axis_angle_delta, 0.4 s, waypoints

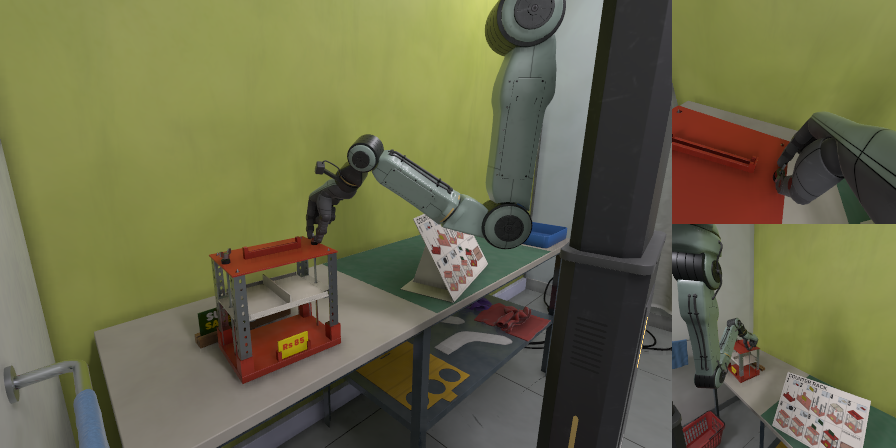R 477 219 285, 13 25 -96, 94 -33 4, 4, tips 12 40 148, 22 72 150, 8 54 76, -14 52 67. Base. Camera -204 792 528, 70 -67 -24, -70 -72 -2

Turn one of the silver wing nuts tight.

position: -0.1 -0.1 -0.1; rotation: 0.20 -0.04 -0.98 13.1; gripper: 0.1; thumb: 0.8 0.6 -0.1; index: -0.1 -0.4 -0.1; middle: 0.0 -0.1 0.3; ring: 0.0 -0.1 0.3
base: 0.0 0.0 0.0
